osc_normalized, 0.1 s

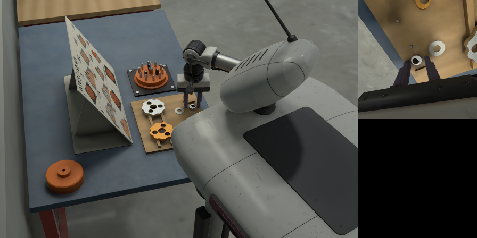R 682 -153 26, 0 0 -100, 46 89 0, 34. Base. Camera -440 595 1208, 62 -38 -68, -51 -86 2

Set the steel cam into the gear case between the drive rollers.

[0.000, 0.000, 0.000, 0.000, 0.000, 0.000, 0.77, 0.000, 0.000, 0.000]
